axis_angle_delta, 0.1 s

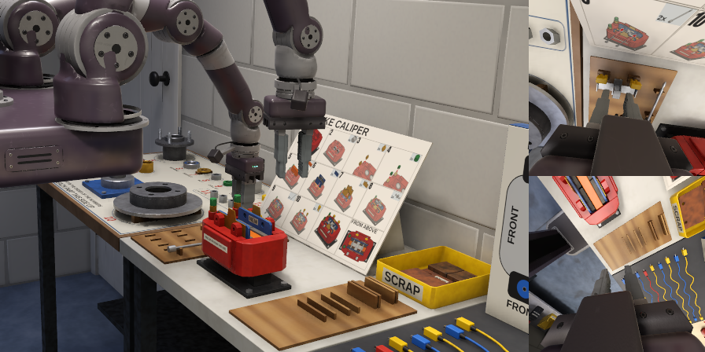R 393 -192 256, 1 0 -100, 94 -34 1, 28. L 558 228 53, 0 0 -100, -2 -100 0, 28. Base. Camera -314 -1185 557, 53 81 -25, 84 -54 4

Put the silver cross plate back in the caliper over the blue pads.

right position: 0.0 0.0 0.0; rotation: 1.00 -0.01 0.02 0.1
left position: 0.0 0.0 -0.7; rotation: -0.15 -0.65 -0.75 0.7
base: 0.0 0.0 0.0
